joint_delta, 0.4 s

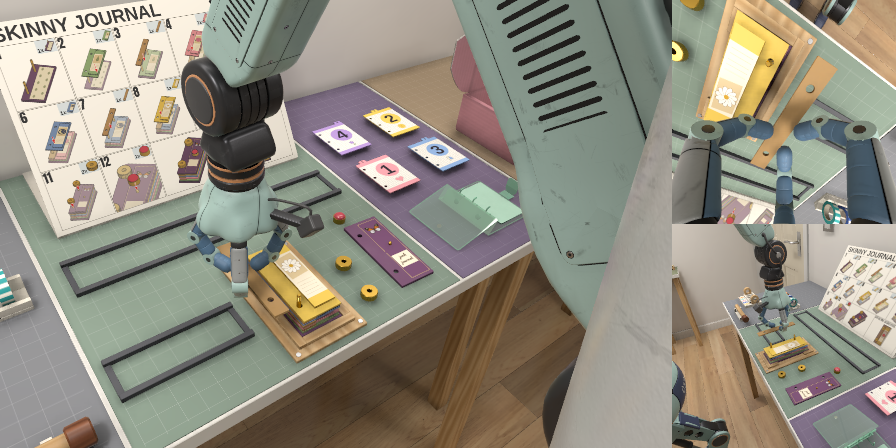R joints -6 26 117 -2 29 -83, 414 41 71, 0 0 -100, -1 100 0, 25, tips 0 -21 132, 17 10 131, -17 10 131. Torso joints 274. Base. Camera -40 278 582, 59 -50 -64, -59 -80 7

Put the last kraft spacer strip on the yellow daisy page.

R556507499508493437485t500503499i499498499m501498499 B500500500
